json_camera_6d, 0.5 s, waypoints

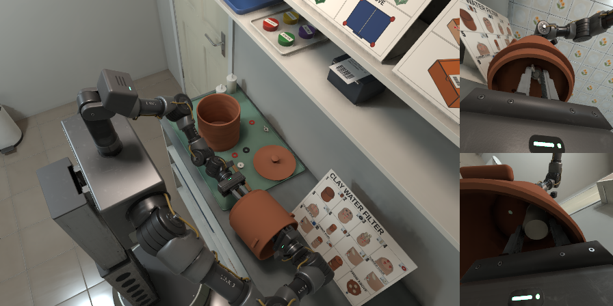R 141 259 1248, -60 -60 52, 23 -76 -61, 51. L 65 184 1312, 61 60 -52, -79 46 -39, 21. Base. Camera 1317, 1 -58 -81
{"right": {"position": [0.141, 0.259, 1.248], "rotation": [-0.765, 0.252, -0.593, 0.226, -0.757, -0.613], "gripper": 0.051}, "left": {"position": [0.065, 0.184, 1.312], "rotation": [-0.004, -0.651, -0.759, -0.795, 0.463, -0.393], "gripper": 0.021}, "base": [0.000, 0.000, 0.000]}

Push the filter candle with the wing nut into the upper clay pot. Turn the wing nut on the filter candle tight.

{"right": {"position": [0.141, 0.259, 1.247], "rotation": [-0.766, 0.250, -0.592, 0.226, -0.757, -0.613], "gripper": 0.041}, "left": {"position": [0.065, 0.185, 1.312], "rotation": [-0.173, -0.536, -0.826, -0.782, 0.585, -0.216], "gripper": 0.000}, "base": [0.000, 0.000, 0.000]}
